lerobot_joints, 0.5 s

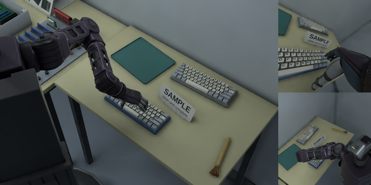R joints 64 30 142 143 -10 -81 -82, 17 -432 110, 1 0 -100, -28 -96 0, 81, tips 13 -9 104, 18 88 105, 3 85 106, -10 85 103, -24 82 89. Torso joints 743. Base. Camera -845 -168 1260, 61 -21 -76, -35 -94 -2
{"j1.pos": 64.1, "j2.pos": 30.4, "j3.pos": 141.9, "j4.pos": 142.6, "j5.pos": -10.3, "j6.pos": -81.1, "j7.pos": -82.0, "grip.pos": 100, "thumb_x.pos": 13.0, "thumb_y.pos": -9.3, "thumb_z.pos": 103.7, "index_x.pos": 17.6, "index_y.pos": 87.6, "index_z.pos": 104.7, "middle_x.pos": 3.2, "middle_y.pos": 85.2, "middle_z.pos": 105.7, "ring_x.pos": -10.3, "ring_y.pos": 84.6, "ring_z.pos": 103.3, "little_x.pos": -23.7, "little_y.pos": 81.9, "little_z.pos": 89.0, "t1.pos": 742.7, "forward.pos": 0.0, "left.pos": 0.0, "turn_left.pos": 0.0}

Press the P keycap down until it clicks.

{"j1.pos": 64.2, "j2.pos": 30.3, "j3.pos": 142.0, "j4.pos": 142.6, "j5.pos": -10.2, "j6.pos": -80.9, "j7.pos": -82.0, "grip.pos": 100, "thumb_x.pos": 13.1, "thumb_y.pos": -10.5, "thumb_z.pos": 103.9, "index_x.pos": 17.8, "index_y.pos": 89.2, "index_z.pos": 104.7, "middle_x.pos": 3.0, "middle_y.pos": 89.2, "middle_z.pos": 105.7, "ring_x.pos": -10.5, "ring_y.pos": 89.9, "ring_z.pos": 101.7, "little_x.pos": -23.8, "little_y.pos": 88.1, "little_z.pos": 86.3, "t1.pos": 763.6, "forward.pos": 0.0, "left.pos": -0.2, "turn_left.pos": 0.0}
